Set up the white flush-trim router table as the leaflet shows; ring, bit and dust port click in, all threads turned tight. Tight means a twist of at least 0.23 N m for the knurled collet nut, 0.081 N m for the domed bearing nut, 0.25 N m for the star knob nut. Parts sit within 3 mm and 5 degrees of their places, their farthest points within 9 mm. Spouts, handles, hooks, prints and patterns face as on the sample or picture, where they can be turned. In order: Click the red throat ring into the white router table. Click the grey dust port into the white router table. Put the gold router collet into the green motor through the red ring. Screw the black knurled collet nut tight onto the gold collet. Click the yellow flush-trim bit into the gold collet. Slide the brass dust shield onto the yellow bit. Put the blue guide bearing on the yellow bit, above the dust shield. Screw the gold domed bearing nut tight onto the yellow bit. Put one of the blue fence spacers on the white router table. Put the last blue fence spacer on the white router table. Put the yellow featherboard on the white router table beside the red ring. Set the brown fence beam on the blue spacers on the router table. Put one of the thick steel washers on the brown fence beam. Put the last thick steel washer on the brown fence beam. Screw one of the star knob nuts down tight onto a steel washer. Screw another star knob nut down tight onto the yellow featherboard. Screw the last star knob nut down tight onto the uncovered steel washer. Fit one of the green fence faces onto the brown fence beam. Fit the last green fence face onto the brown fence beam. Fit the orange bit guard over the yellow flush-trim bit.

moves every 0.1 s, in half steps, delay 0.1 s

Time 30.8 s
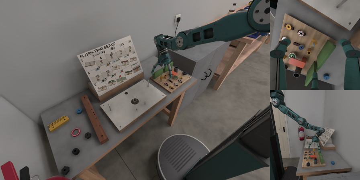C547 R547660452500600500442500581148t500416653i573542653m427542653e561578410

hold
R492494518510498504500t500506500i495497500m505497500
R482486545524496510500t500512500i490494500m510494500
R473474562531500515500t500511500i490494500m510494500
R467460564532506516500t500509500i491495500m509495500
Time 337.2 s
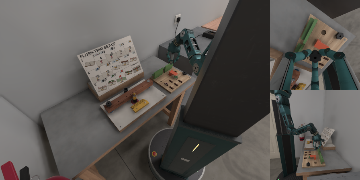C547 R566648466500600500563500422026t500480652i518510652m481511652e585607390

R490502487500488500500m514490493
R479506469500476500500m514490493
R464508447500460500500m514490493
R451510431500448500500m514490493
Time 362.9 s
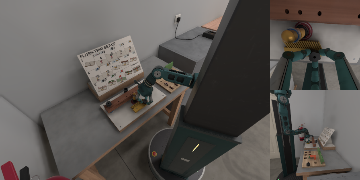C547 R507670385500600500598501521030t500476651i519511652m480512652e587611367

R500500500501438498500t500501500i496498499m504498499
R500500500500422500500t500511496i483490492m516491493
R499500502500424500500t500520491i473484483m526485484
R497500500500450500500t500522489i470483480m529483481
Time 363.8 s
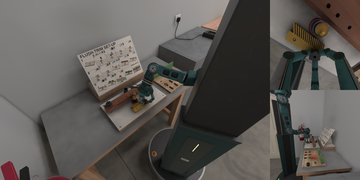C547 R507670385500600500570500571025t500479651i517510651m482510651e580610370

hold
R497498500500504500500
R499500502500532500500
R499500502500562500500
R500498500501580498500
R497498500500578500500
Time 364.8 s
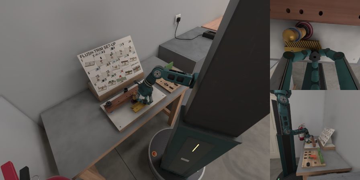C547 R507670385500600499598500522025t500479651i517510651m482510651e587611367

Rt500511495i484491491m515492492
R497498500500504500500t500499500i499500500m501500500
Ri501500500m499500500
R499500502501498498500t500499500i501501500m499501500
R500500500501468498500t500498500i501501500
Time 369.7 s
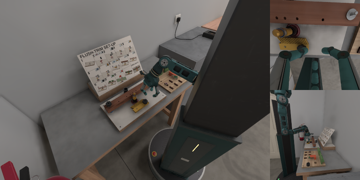C547 R523658399499600500598501518046t500468653i527516652m473516652e593611364

R584498572
R584500572501504498500
R582500573
R582500573500504497500
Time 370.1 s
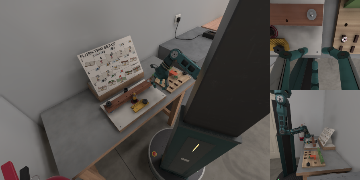C547 R541658414499600500599501515046t500468653i527516652m473516652e592610360

R582500573
R582502573501504498500
R582502573
R584502574500504497500
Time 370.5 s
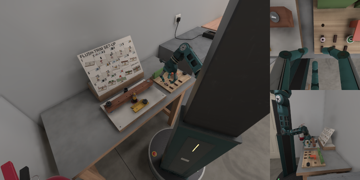C547 R558658429499600500599501513046t500468653i527516652m473516652e589611366

R585502573500504497500
R584504574
R582504573501504498500
R582506573
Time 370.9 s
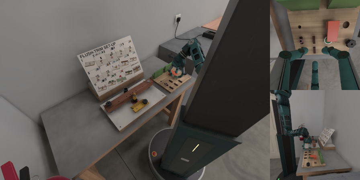C547 R574659442499600500599501510046t500468653i527516652m473516652e589610379

R584512572500504497500
R582516570500504497500
R574524564
R565530556501502498500
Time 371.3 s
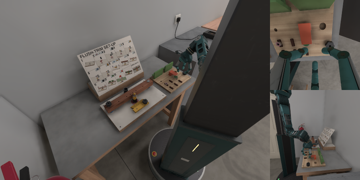C547 R593663458499600499600501508046t500468653i527516652m473516652e595606394

R548528542501502498500
R531522528
R515512513
hold
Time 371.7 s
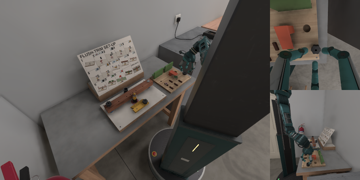C547 R599667464500600500600500507046t500468653i527516652m473516652e598602402

hold
R498500499
hold
hold
R500512500
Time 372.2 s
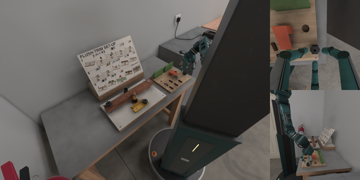C547 R598667464500600500600500507046t500468653i527516652m473516652e598602402

R500524500500502500500
R499534502
R499536502
R499530502
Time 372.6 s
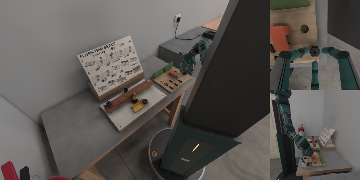C547 R598673464500600500600500506046t500468653i527516652m473516652e599602403

R500522500
R500512500
hold
hold
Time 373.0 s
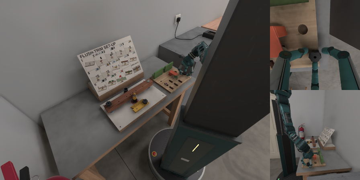C547 R598677464500600500600500506046t500468653i527516652m473516652e599601404

Rt500503500i498499501m502499501
Rt500505500i497498501m504498501
Rt500505500i496498500m504498500
Rt500505500i495497500m505497500
Rt500505500i495497500m505497500
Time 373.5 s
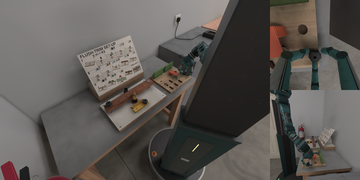C547 R598677464500600500600500506037t500474653i523513653m477513653e599602403

Rt500505500i495497500m505497500
Rt500501499i498499499m502499499
Rt500507497i491495496m510494496
Rt500513494i483490491m517490491
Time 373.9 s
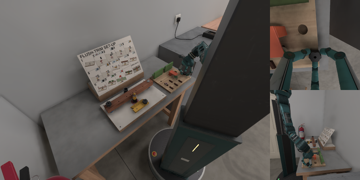C547 R598677464500600500600500506033t500475653i521512653m478512653e599602403

Rt500517492i479488488m522487488
Rm521488488
Rt500516493
hold
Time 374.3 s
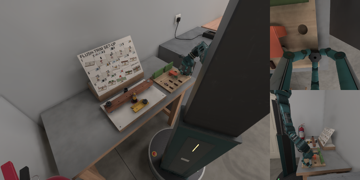C547 R598677464500600500600500506030t500477652i520512652m480512652e599602403

hold
R500484500
R496468499
R482452493500496500500
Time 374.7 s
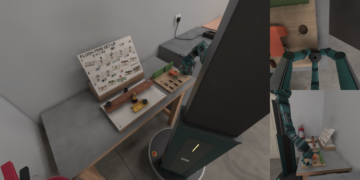C547 R598672464500600500600500506030t500477652i520512652m480512652e598602402

R466440485500490500500
R444438474500486500500
R426444467500482500500
R414458463499478502500
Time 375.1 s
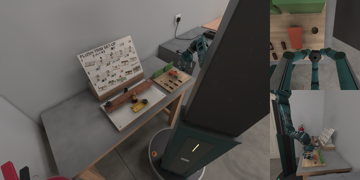C547 R587661459500600501599500515030t500477652i520512652m480512652e594605396

R410472462499476502500
R408482461497476500500
R407484459499476502500
R405486458500476500500
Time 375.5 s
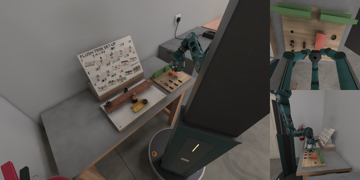C547 R568656451500600500595500533030t500477652i520512652m480512652e587607391

R405488458500476500500
R407488459499478502500
R405486461499478502500
R405486461499476502500
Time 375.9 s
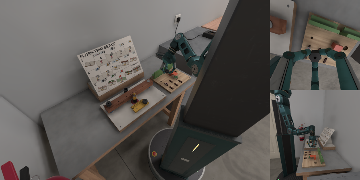C547 R548653442501600500588499548030t500477652i520512652m480512652e582607388

R407486459500474503500
R405488458500476503500
R407490459499478502500
R414492463499478502500
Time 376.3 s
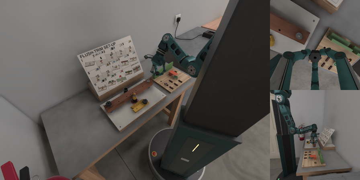C547 R525651432500600500577500564030t500477652i520512652m480512652e575606389

R425494469500480500500
R448506478500486500500
R473516488
R491514495
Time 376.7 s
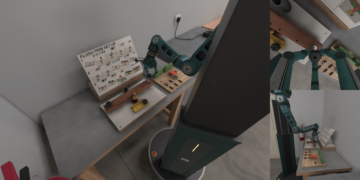C547 R516652428501600500571499571030t500477652i520512652m480512652e569605390

hold
hold
hold
R501510498499498502500
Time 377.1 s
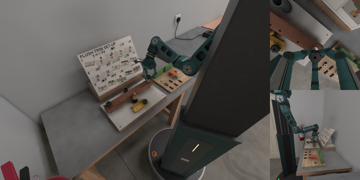C547 R516653428500600500571500571030t500477652i520512652m480512652e569605390

R501520498
R501522498
R500518500
R500516500
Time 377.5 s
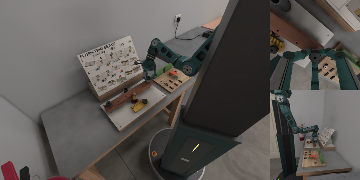C547 R516657428500600499570501571030t500477652i520512652m480512652e570605390

R500516500
hold
hold
R500506500500544500500t500518492i478487488m524486486
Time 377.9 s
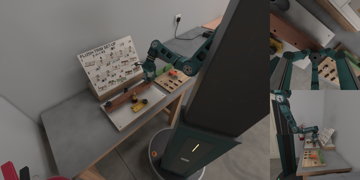C547 R516658428500600500572501569030t500477652i520511652m480512652e570605390

R500506500501586498500t500520491i475486486m526485484
R500504500500606500500m527484483
R500504500500608500500t500520490i475486485
R500506500500608500500
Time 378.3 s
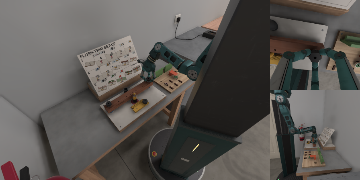C547 R516658428500600500600500502029t500478652i520511652m480512652e576608381

R500504500502602501500t500515493i480489490m521488489
R504500498502566501500t500505498i493496497m507496497
R511498499t500499500i501500500m499500500
R522498508t500499500
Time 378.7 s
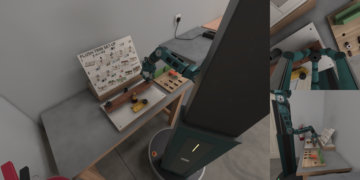C547 R516658428499600500593501464032t500475652i520512652m479512652e580610375

R534498518t500500499i502501500m499501500
R545500514t500501499i503502500m498501500
R551500504t500499498i505503500m496502499
R547500487t500498499i506503500m495503500
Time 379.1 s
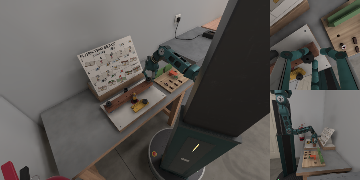C547 R525658430499600500593501464042t500467653i524514652m476514652e583610374

R537500474t500499499
R521500462
R504502454498500499500t500502499
R485502452
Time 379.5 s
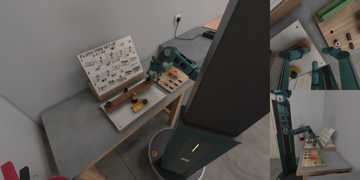C547 R529658425499600501593501463044t500472651i527516652m473516652e587611368

R472502462
R458500478t500494502
R454502496t500493502
R459500515t500492503
